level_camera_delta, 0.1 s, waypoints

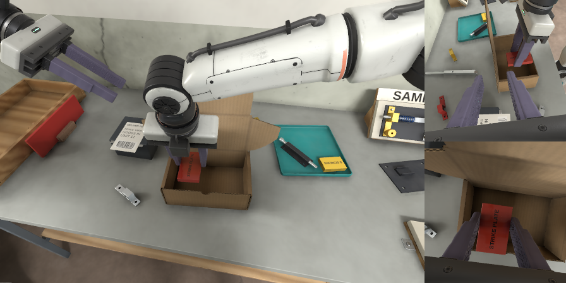R -52 409 302, 2 97 24, 100 0 -8, 51. L -212 260 384, 77 64 -6, -8 0 -100, 40. Base. Head 4 48. Camera 1353, 0 75 66, 100 0 0

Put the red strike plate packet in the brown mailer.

R501529503501499499498 L501500500500500500500 E498500
